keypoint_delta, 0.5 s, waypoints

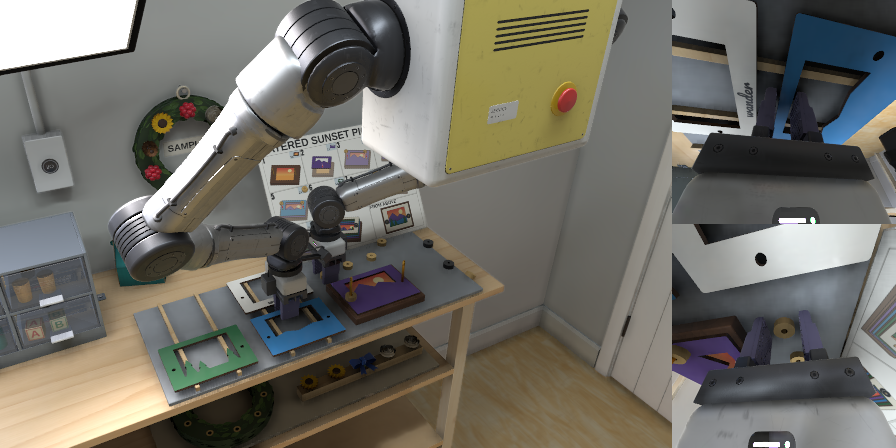R -16 792 1118, 0 100 0, -48 0 88, 36. L -96 785 978, -1 100 0, 48 0 -88, 21. Base. Camera 814, 1 51 86, 100 -1 0

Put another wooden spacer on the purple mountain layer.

R500500500483500532517500469 L500500500490500518510500481 B500500500
